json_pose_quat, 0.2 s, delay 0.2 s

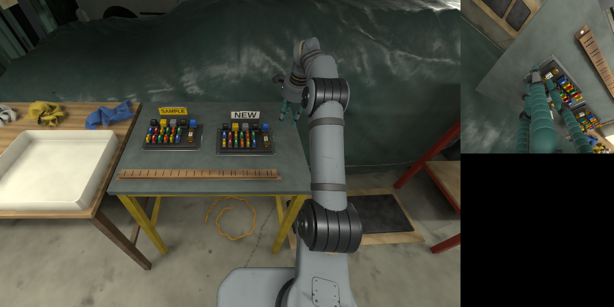R 724 -68 159, 10 0 -99, -99 2 -10, 42. Base. Head 0 49. Camera 18 168 755, 66 0 -75, 0 -100 0
{"arm": {"position": [0.724, -0.068, 0.159], "rotation": [0.035, -0.699, 0.713, -0.036], "gripper": 0.042}, "base": [0.000, 0.000, 0.000], "head": [0.001, 0.851]}

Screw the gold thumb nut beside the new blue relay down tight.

{"arm": {"position": [0.709, -0.096, 0.174], "rotation": [0.033, -0.699, 0.713, -0.032], "gripper": 0.080}}
